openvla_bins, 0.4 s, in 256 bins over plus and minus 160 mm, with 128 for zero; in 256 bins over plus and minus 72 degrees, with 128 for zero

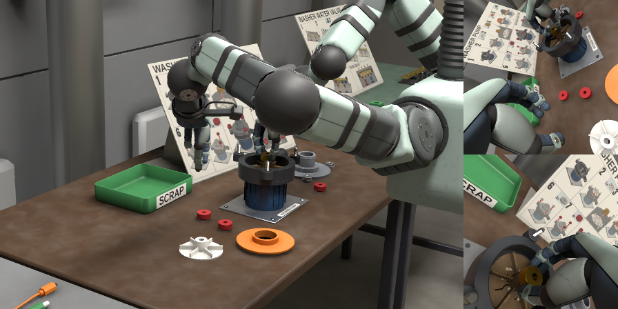R 77 -3 1670, -4 95 32, -56 -29 78, 24, tips 13 21 105, 20 58 105, 5 58 105, -8 34 55. L -59 13 1435, -3 95 31, -7 31 -95, 31, tips 13 -18 104, 20 -61 105, 5 -61 105, -8 -34 55. Base. Camera 643, 3 -95 -32

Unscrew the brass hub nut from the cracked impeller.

128 128 129 129 84 113 19 129 135 126 128 125 127 128 125 127 128 128 127 128 128 128 128 128 128 98 128 128 128 128 128 128 128 128 128 128 128 128 128 128 128
